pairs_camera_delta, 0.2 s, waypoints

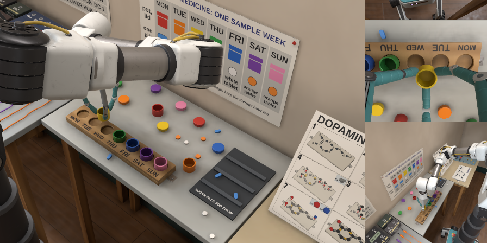R -243 -29 1385, -2 72 69, -34 -65 68, 32, tips 0 -22 199, 19 12 199, -20 12 199. Base. Camera 1805, 2 -73 -68

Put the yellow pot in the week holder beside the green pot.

position x=+10 y=+35 z=-1 rotation rx=-0.4 ry=+0.0 rz=+0.0 grip=-15 thumb thumb_x=+0 thumb_y=+16 thumb_z=-5 index index_x=-19 index_y=-12 index_z=-7 middle middle_x=+21 middle_y=-14 middle_z=-8 | base forward=+0 left=+0 turn_left=+0.0
